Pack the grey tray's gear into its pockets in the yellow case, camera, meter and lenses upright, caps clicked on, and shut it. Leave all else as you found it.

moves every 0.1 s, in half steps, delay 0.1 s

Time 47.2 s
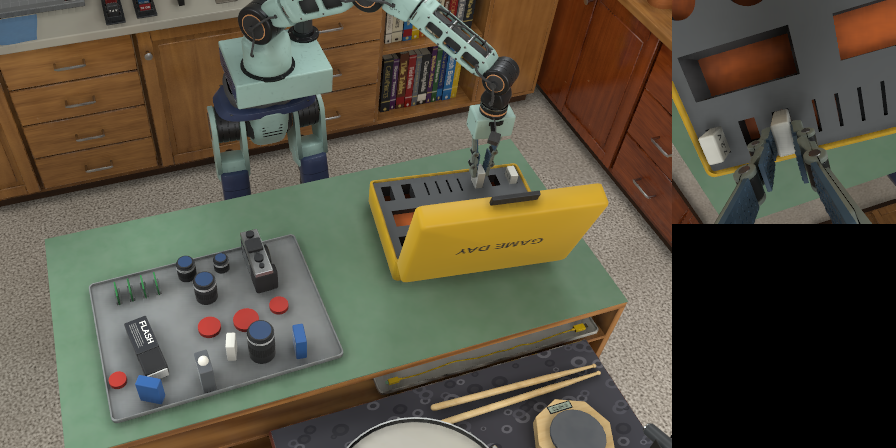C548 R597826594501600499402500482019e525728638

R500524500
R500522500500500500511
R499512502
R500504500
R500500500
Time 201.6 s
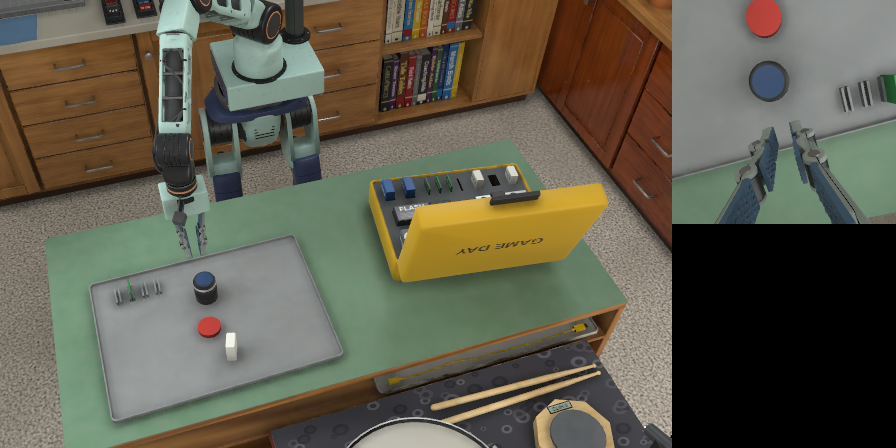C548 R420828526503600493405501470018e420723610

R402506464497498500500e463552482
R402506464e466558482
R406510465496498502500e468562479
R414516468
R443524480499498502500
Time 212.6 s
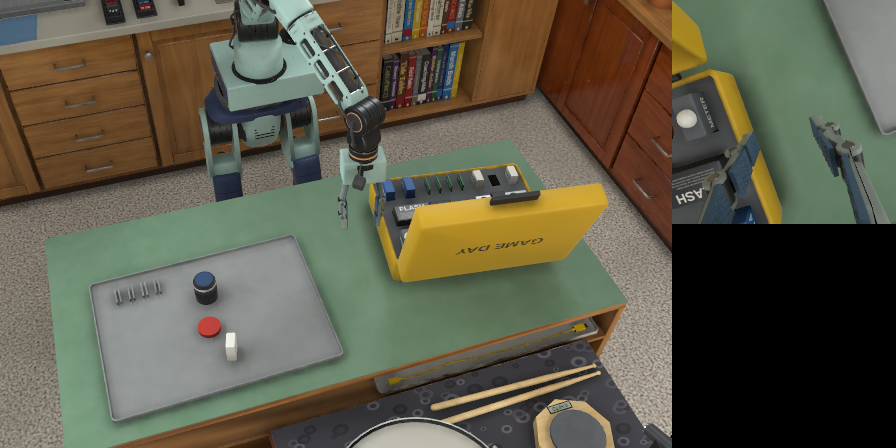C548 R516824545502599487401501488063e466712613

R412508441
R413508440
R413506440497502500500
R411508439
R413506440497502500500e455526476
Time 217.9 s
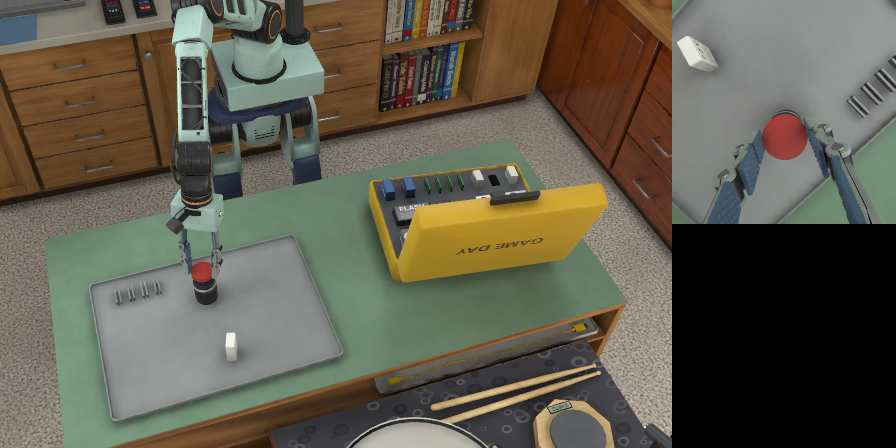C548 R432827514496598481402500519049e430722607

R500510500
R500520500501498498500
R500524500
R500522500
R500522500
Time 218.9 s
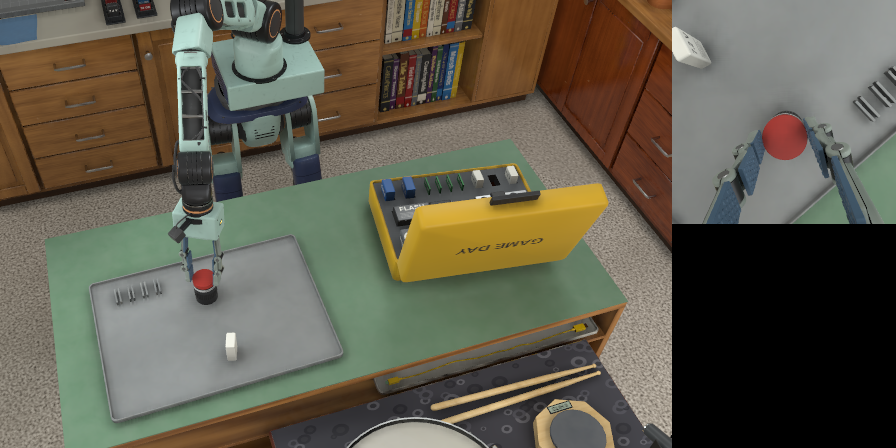C548 R432833514497598481402501518049e430726605

R500498500
R500488500
hold
hold
R502496501
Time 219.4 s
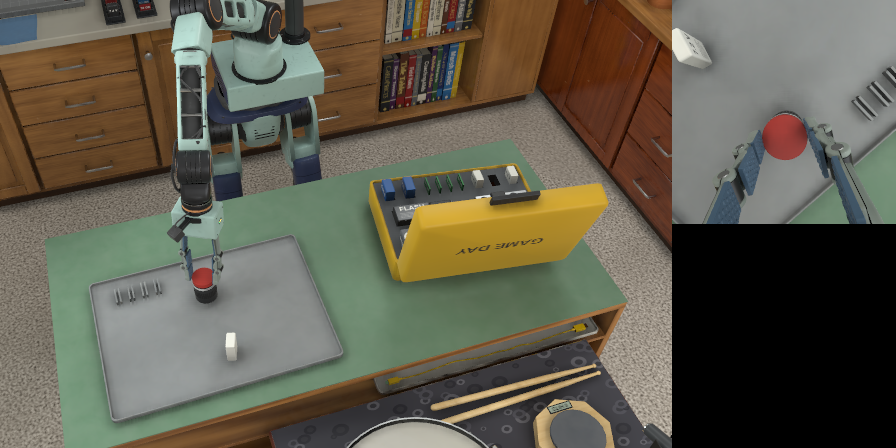C548 R432832514497598482402501518049e430725605

hold
R500496500
hold
hold
R500502500
R500506500500500500517
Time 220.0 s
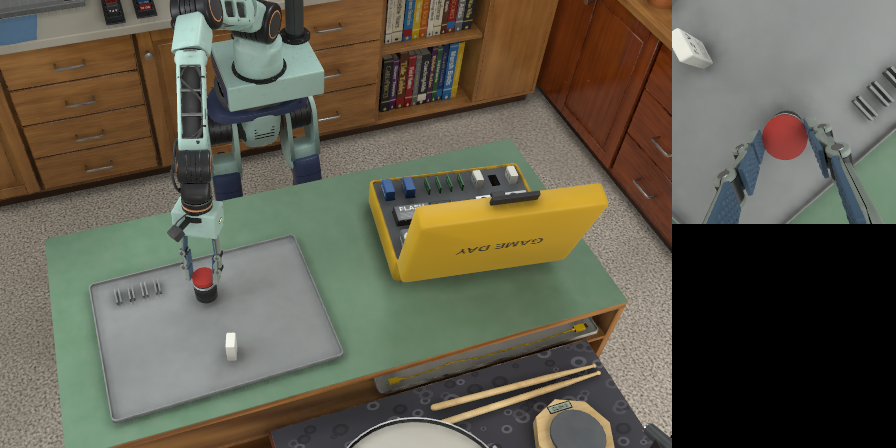C548 R432832514497598482402501518049e430725605

R500506500
hold
hold
hold
hold
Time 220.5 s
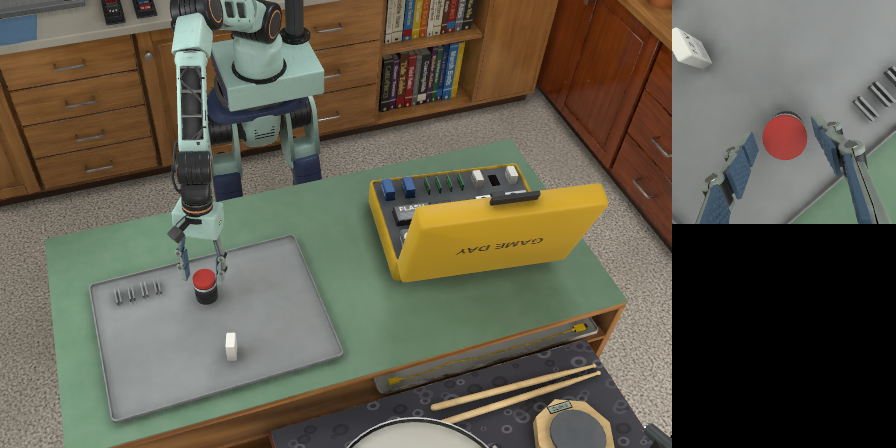C548 R432833513497598482402501518066e430725605

R502502501
R500510503
R501518506
R501522506
R502522504
R500514503
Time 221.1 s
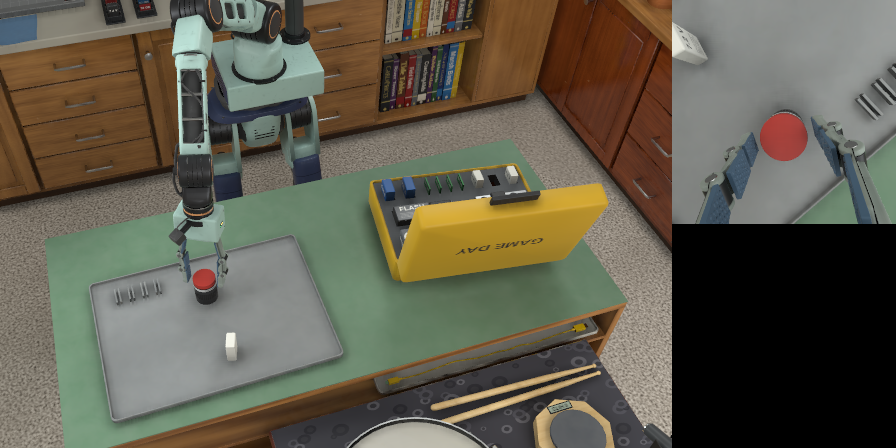C548 R432836514497598482402501518066e430726604

hold
hold
R500498500500500500475
hold
hold
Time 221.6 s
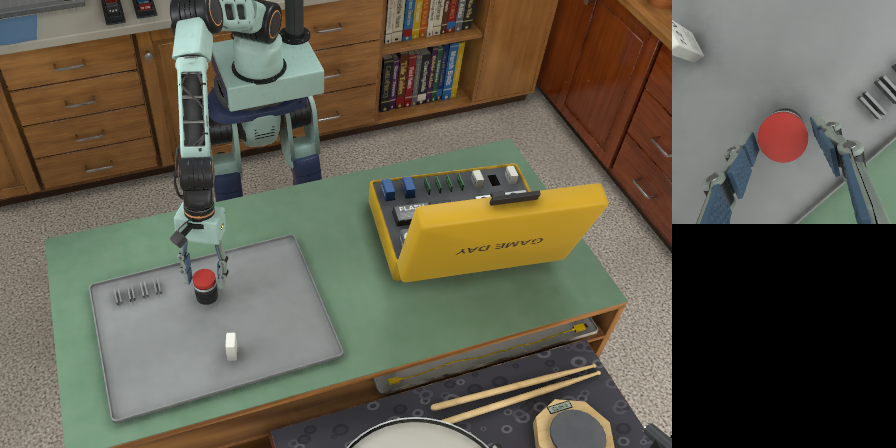C548 R432838515497598482402501518055e430726604

hold
hold
hold
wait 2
R500482500
R503462500
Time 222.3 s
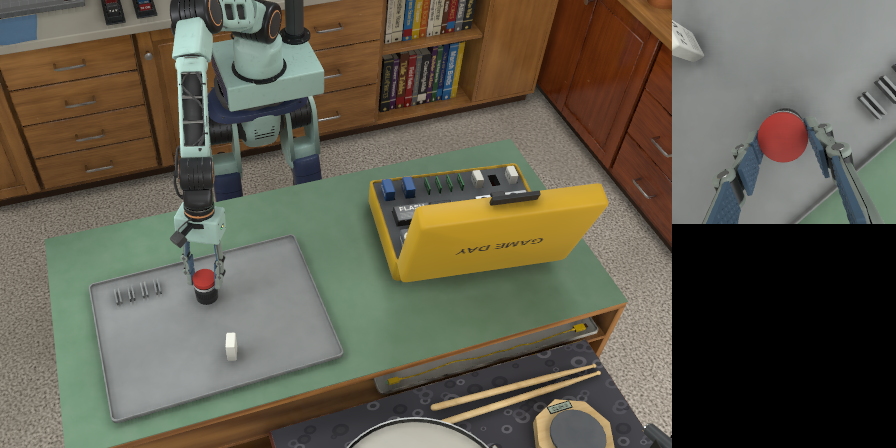C548 R432837515497598482402501518050e430726604

R518438503500502500500
R540428510
R572442517500502500500
R593466522500502500500e542468514
R604480525502504501500e546476509
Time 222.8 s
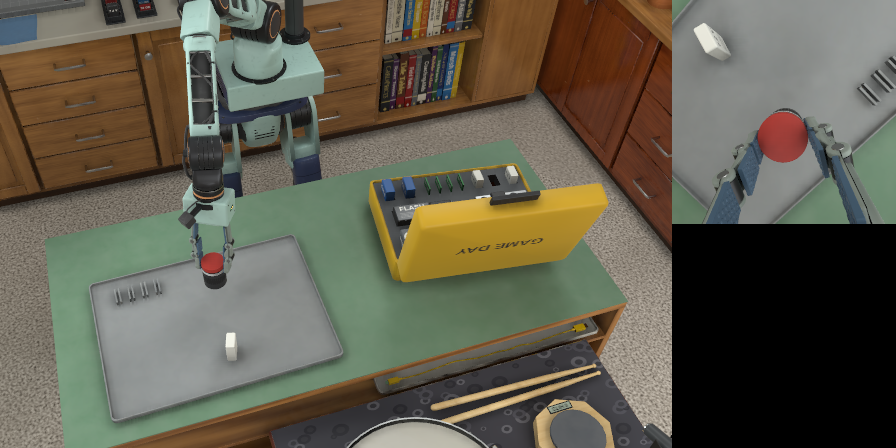C548 R444823517497598482402501519050e437717609

R603480522
R605480523501504498500
R600480523
R602480524500504500500
R604478525500504500500
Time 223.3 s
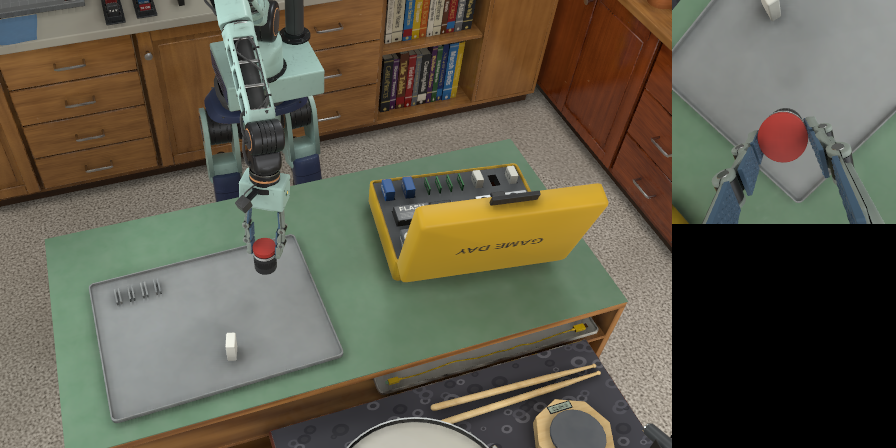C548 R472818523497598482403501523050e451712612

R605480526
R602480524500502500500
R602480521498504499500e542500504
R602478524500504497500
R602480524501504498500
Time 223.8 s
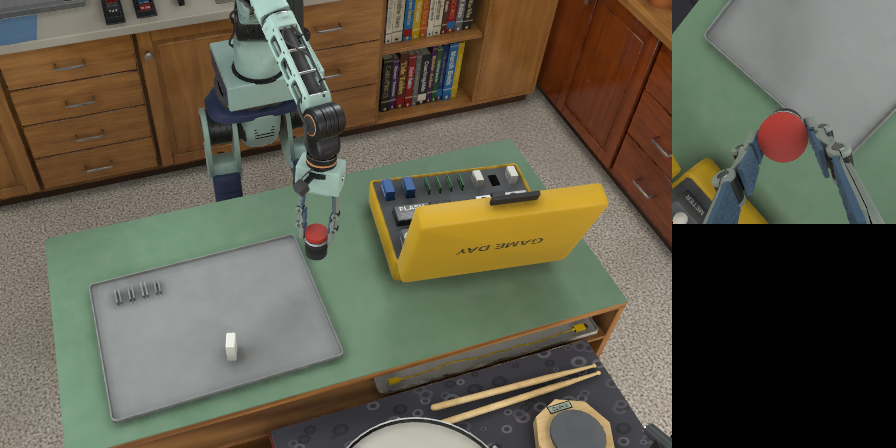C548 R501813530496598482404501526050e465711613

R602480524
R605480523500502500500
R602480524498504499500
R602480524498504499500
R600482523
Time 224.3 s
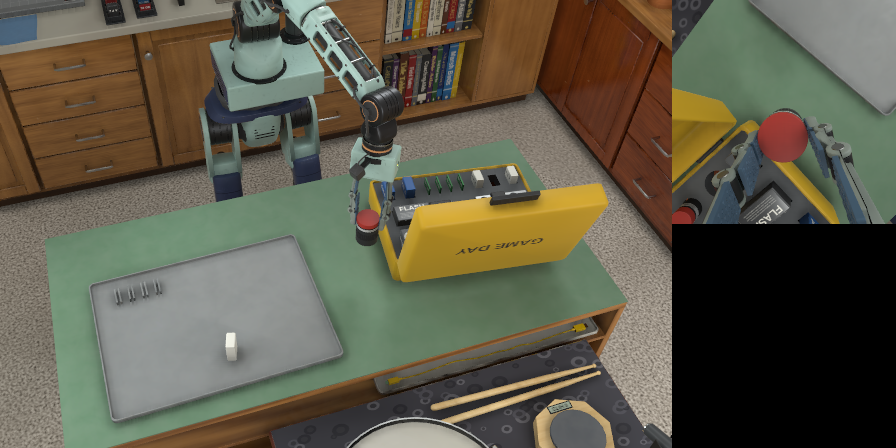C548 R530807537496598483404501530050e480715614

R603480522500502500500
R604482525500504500500
R604490525498504499500
R598504523
R572538517498502499500e546552495
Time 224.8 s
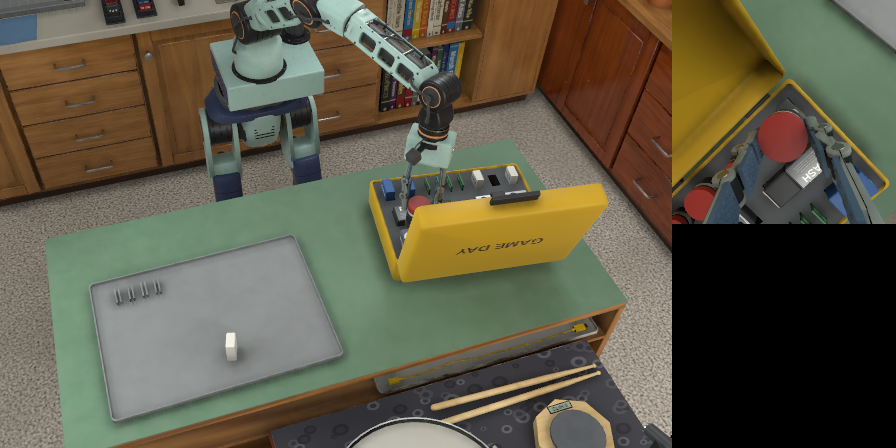C548 R558804543495598483405501533050e499728614

R543568510
R518568503
R504546501
R500522500
hold
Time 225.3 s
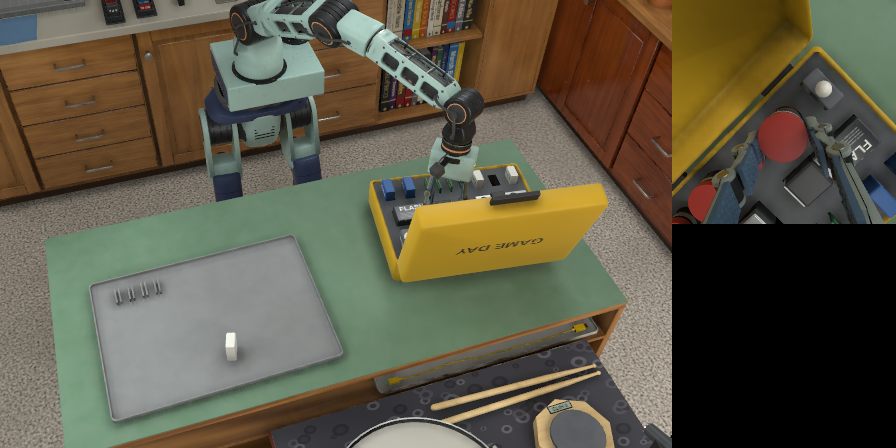C548 R567818545495598483406501533050e503734612

hold
hold
R499502502
R499508502
R498510499
R497510500
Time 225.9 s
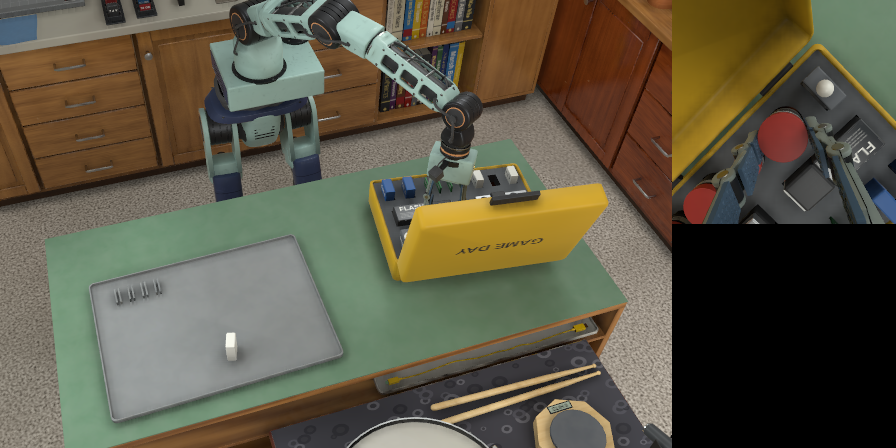C548 R566820545496598483406502533050e503735612

R499510502
R500510500
R500506500
hold
hold
